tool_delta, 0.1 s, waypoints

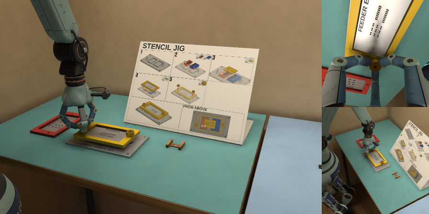R -260 417 854, 0 100 0, -56 0 -83, 20, tips 0 -18 131, 16 9 132, -16 9 131. Base. Camera 457, -1 38 93, 100 2 0

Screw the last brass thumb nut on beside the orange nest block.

R500500505500500500486t500505498i493497495m507497497 B500500500
